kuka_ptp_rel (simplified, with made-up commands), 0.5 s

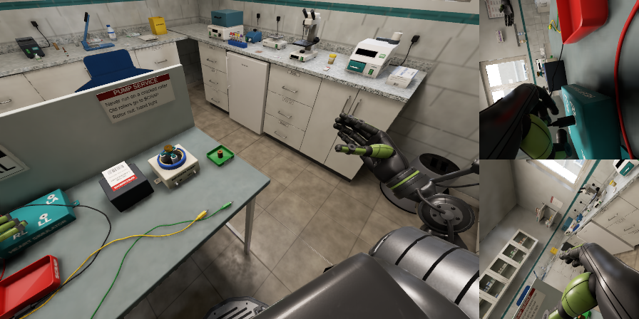R joints -30 13 67 142 -81 44 -124, 297 -385 307, 73 66 17, 66 -75 3, 96, tips 15 -12 123, 21 106 124, 4 106 125, -13 107 122, -28 104 102. L joints 77 56 -116 36 9 77 2, 576 439 63, 79 -31 -53, 31 95 -10, 14, tips 17 -26 107, 17 -67 108, 7 -43 74, -10 -40 66, -21 -39 58. Torso joints 445. Base. Camera 94 -33 556, 64 -30 -71, -42 -91 0

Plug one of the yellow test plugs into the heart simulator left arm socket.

R: PTP_REL {A1 0.00, A2 0.13, A3 0.01, A4 0.00, A5 -0.09, A6 -0.04, A7 0.17}
L: PTP_REL {A1 9.47, A2 8.23, A3 -2.98, A4 15.81, A5 -9.48, A6 -1.45, A7 -6.32}
L: GRIP(14.5)
L: SET_little({little_x 0.3, little_y 0.0, little_z 1.2})
